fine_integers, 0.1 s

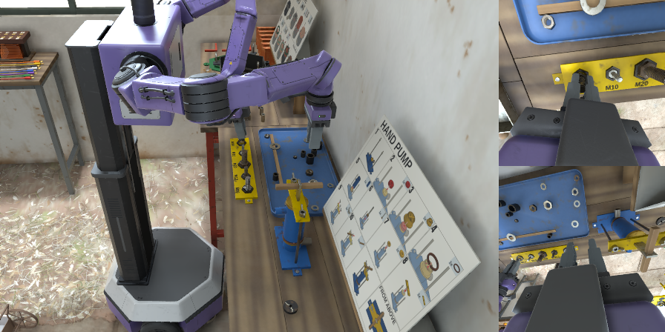R 525 -243 272, 0 0 -100, 9 -100 0, 24. L 328 113 52, 20 -5 -98, -21 -98 0, 12. Base. Camera 339 -1198 931, 1 79 -62, 100 0 2
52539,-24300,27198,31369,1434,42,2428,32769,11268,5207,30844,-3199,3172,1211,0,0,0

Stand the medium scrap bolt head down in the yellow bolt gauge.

52555,-24272,27200,31368,1434,42,2428,32716,11338,4297,30841,-3194,3183,797,15,1,2
